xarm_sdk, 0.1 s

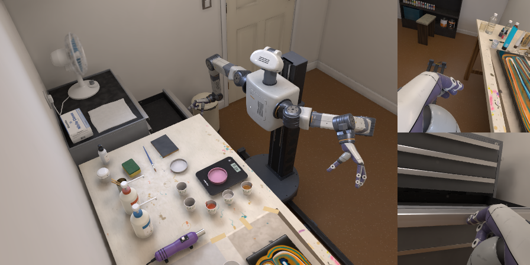R 261 -586 34, 72 26 -64, 67 -51 54, 72, tips 15 -12 123, 15 105 124, 6 44 74, -10 40 66, -21 39 60. L 239 699 556, 72 20 -66, 32 -94 7, 96, tips 15 12 123, 21 -106 124, 4 -106 125, -13 -107 122, -28 -104 102. Base. Camera 1070 1177 1614, -31 -66 -68, -87 49 -8
right.set_servo_cartesian([261.2, -585.8, 34.1, 140.0, -32.9, 76.9])
right.set_gripper_position(634)
right.move_thumb(15.1, -12.3, 123.0)
right.move_index(14.8, 104.9, 123.9)
right.move_middle(6.4, 43.7, 74.3)
right.move_ring(-9.8, 40.1, 65.9)
right.move_little(-21.0, 38.8, 59.6)
left.set_servo_cartesian([239.0, 699.0, 556.3, 174.1, -48.1, 23.1])
left.set_gripper_position(850)
left.move_thumb(15.0, 12.0, 123.1)
left.move_index(21.1, -105.7, 124.2)
left.move_middle(4.0, -106.2, 125.3)
left.move_ring(-12.6, -106.9, 121.5)
left.move_little(-28.2, -104.4, 102.2)
base.move(0.0, 0.0, 0.0)

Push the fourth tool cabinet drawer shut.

right.set_servo_cartesian([289.9, -586.0, 34.3, 140.0, -32.8, 76.9])
right.move_thumb(15.2, -12.3, 123.2)
right.move_index(14.9, 105.9, 123.8)
right.move_middle(6.4, 43.8, 73.8)
right.move_ring(-9.8, 40.0, 65.8)
right.move_little(-20.8, 38.8, 59.7)
left.set_servo_cartesian([239.0, 699.1, 556.3, 174.1, -48.1, 23.1])
